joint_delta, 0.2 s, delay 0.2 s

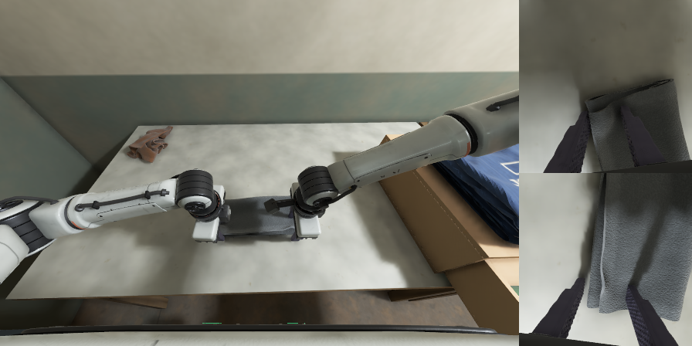R joints 102 25 -127 119 -105 57 6, 378 -108 817, 14 0 -99, 99 2 14, 60. L joints 56 36 -78 122 55 -95 167, 371 117 818, 14 0 -99, 99 -5 14, 44. Torso joints 366. Base. Head 0 49. Camera 147 0 1332, 66 0 -75, 0 -100 0

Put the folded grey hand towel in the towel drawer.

R498499500490499498494476 L501498502488506503491490 B500500500
